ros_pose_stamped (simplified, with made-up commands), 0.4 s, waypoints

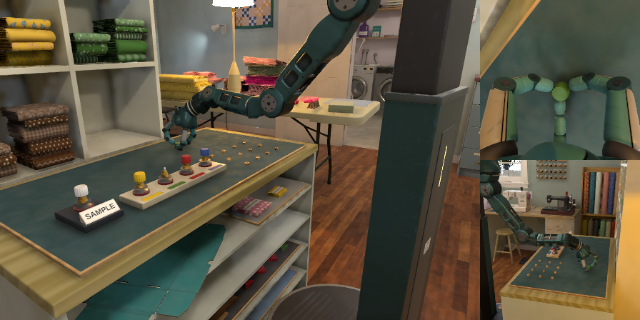R 680 131 792, 31 17 -94, -79 -51 -35, 30, tips 0 -21 136, 21 12 136, -21 12 136. Base. Camera -337 844 1145, 66 -68 -32, -72 -69 -1
pose: {position: {x: 0.6800, y: 0.1308, z: 0.7924}, orientation: {x: -0.863, y: 0.473, z: -0.094, w: 0.151}}
gripper: {position: 0.0299}
thumb: {thumb_x: 0.0000, thumb_y: -0.0211, thumb_z: 0.1361}
index: {index_x: 0.0215, index_y: 0.0124, index_z: 0.1363}
middle: {middle_x: -0.0206, middle_y: 0.0119, middle_z: 0.1360}
base: {forward: 0.0000, left: 0.0000, turn_left: 0.000}

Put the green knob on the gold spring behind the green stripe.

pose: {position: {x: 0.6761, y: 0.1291, z: 0.7871}, orientation: {x: -0.907, y: 0.422, z: 0.001, w: 0.001}}
gripper: {position: 0.0307}
thumb: {thumb_x: 0.0000, thumb_y: -0.0227, thumb_z: 0.1361}
index: {index_x: 0.0216, index_y: 0.0125, index_z: 0.1364}
middle: {middle_x: -0.0211, middle_y: 0.0126, middle_z: 0.1366}
